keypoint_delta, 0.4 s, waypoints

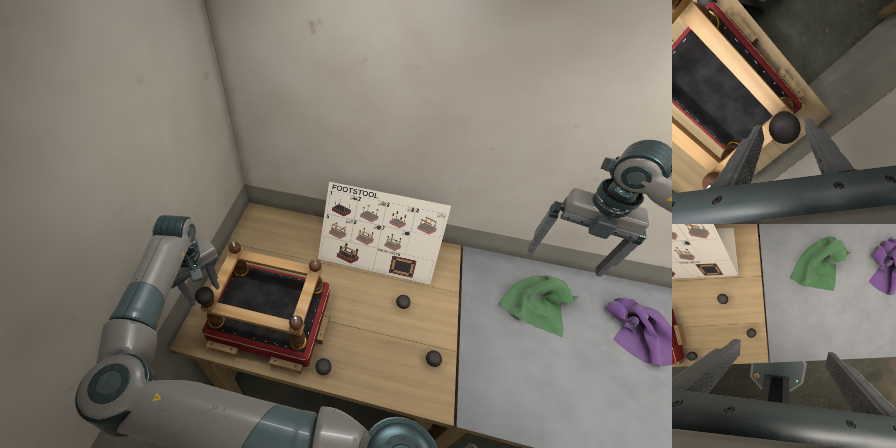R 516 660 472, 0 100 0, 91 0 -42, 128. L -334 905 515, 0 100 0, -73 0 -68, 62. Base. Camera 1176, 2 76 64, 100 -3 0

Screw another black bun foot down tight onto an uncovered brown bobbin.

R501500499499500501499500501 L571440493514500487488499510 B500500500
